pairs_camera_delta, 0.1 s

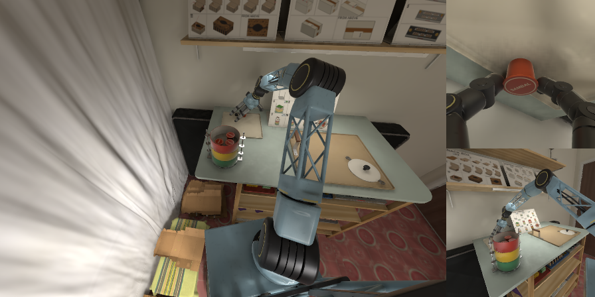R 163 -278 1131, -29 37 88, -76 47 -45, 39, tips 0 -33 175, 30 117 162, 0 30 178, -30 117 162. Base. Camera 697, 0 -67 -74

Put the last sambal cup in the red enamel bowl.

position x=+0 y=+0 z=+0 grip=-15 thumb thumb_x=+0 thumb_y=+8 thumb_z=-2 index index_x=+0 index_y=+3 index_z=-2 middle middle_x=+0 middle_y=-10 middle_z=-2 ring ring_x=+0 ring_y=+1 ring_z=-1 | base forward=+0 left=+0 turn_left=+0.0
